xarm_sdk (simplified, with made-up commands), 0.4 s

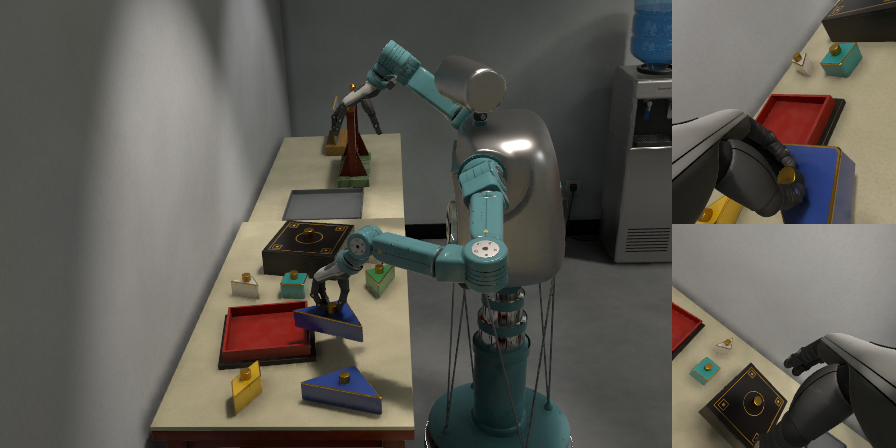R 409 28 452, 0 0 -100, 100 0 0, 96, tips 15 -12 123, 21 106 124, 4 106 125. L 431 406 125, 0 -1 -100, -96 26 0, 17, tips 15 -30 124, 21 -61 125, 4 -62 125. Base. Camera 107 1907 1032, 18 -89 -41, -98 -17 -6
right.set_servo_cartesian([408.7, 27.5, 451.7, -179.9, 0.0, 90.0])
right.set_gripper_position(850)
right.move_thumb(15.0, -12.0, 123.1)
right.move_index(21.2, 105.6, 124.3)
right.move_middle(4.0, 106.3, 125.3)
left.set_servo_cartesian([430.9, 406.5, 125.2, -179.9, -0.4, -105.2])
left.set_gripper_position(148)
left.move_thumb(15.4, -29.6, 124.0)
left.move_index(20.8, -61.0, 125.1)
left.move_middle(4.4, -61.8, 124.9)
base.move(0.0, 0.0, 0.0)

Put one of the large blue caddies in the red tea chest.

right.set_servo_cartesian([408.7, 27.4, 451.7, -179.9, 0.0, 90.0])
left.set_servo_cartesian([498.5, 441.9, 125.7, -180.1, -0.4, -84.1])
left.set_gripper_position(20)
left.move_thumb(17.2, -47.6, 118.5)
left.move_index(20.1, -48.8, 120.8)
left.move_middle(4.7, -56.1, 122.9)
